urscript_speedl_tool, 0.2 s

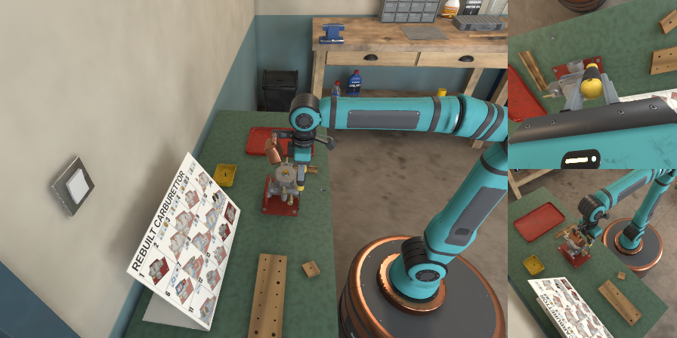R 122 686 746, 0 100 -1, -14 -1 -99, 31. Camera 871, -3 66 75, 100 4 0

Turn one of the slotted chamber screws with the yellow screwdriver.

speedl(in_tool([0.016, 0.000, -0.110, 0.00, 0.00, 0.00]), a=5)
rq_move(205)
